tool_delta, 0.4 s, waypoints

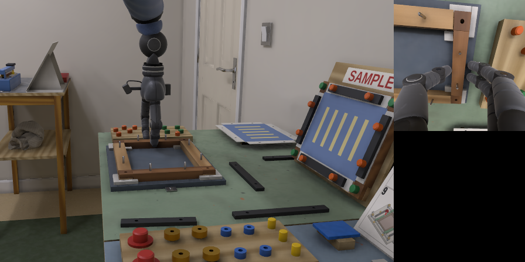R -119 296 1173, 0 100 2, -24 -2 97, 35, tips 0 -29 176, 15 28 178, -15 28 178. Base. Camera 339, 1 23 97, 100 -3 0

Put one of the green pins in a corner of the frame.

R464555473501500500488t500505501i500493500m500493500 B500500500
